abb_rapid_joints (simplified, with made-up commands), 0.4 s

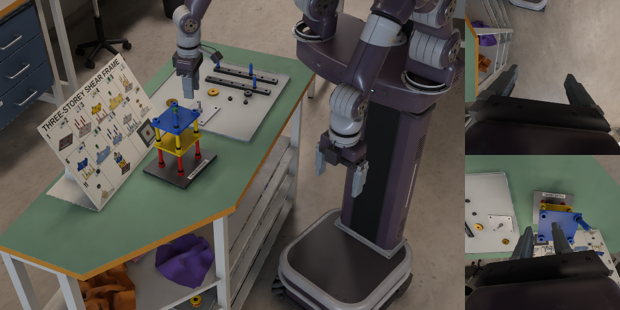R joints 23 25 25 97 0 33 37, 420 -344 1047, 1 0 -100, 87 49 1, 38. L joints 4 29 13 101 0 38 -4, 461 214 1075, 0 0 -100, 0 100 0, 94. Torso joints 832. Base. Camera 1354 777 2031, -53 -55 -65, -70 71 -2
T_ROB_R: MoveAbsJ [23.5,24.5,24.8,97.0,0.4,32.9,37.1], v10, fine, tool0;
T_ROB_R: g_MoveTo 37.8;
T_ROB_L: MoveAbsJ [3.6,28.6,12.7,100.7,0.0,38.1,-3.6], v10, fine, tool0;
T_ROB_L: g_MoveTo 94.0;
Set_torso [832.0];
Set_base [0.0,0.0,0.0];

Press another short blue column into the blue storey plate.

T_ROB_R: MoveAbsJ [34.7,19.3,32.6,108.2,0.1,19.5,26.2], v300, fine, tool0;
T_ROB_L: MoveAbsJ [3.6,28.6,12.7,100.7,-0.1,38.0,-3.5], v10, fine, tool0;
